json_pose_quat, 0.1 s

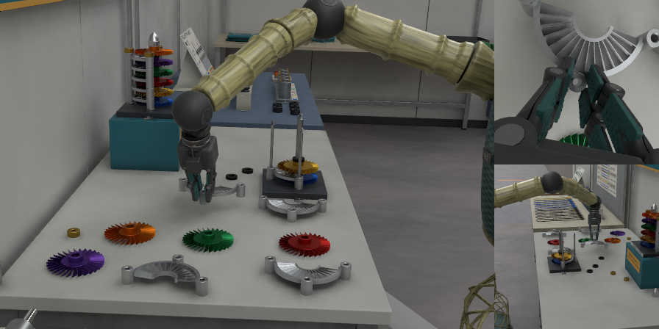R 831 -37 72, -5 -41 -91, -99 12 0, 18. Base. Camera 637 1351 579, 6 -95 -30, -100 -8 3
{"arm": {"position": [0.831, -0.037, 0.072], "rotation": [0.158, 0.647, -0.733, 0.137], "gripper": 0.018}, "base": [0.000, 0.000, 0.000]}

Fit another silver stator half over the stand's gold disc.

{"arm": {"position": [0.832, -0.037, 0.079], "rotation": [0.158, 0.647, -0.733, 0.140], "gripper": 0.000}}
